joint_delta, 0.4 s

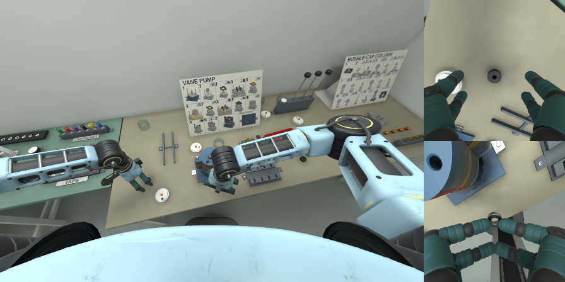R joints 72 26 -105 124 -117 80 30, 279 -31 883, 0 1 -100, -31 -95 -1, 8, tips 19 -12 109, 19 13 109, -19 6 108, -19 -6 108. L joints 84 79 -122 126 -115 61 95, 321 308 849, 0 0 -100, 75 66 0, 89, tips 18 53 131, 19 -52 131, -19 -52 131, -19 52 132. Torso joints 761. Base. Head 0 57. Camera 123 1 1448, 54 0 -84, 0 -100 0

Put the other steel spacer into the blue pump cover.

R557378601360630562447492t500503498i500496497m500497498r500503498 Lt500500500i500500500m500500500r500500500 B500500500 E500500
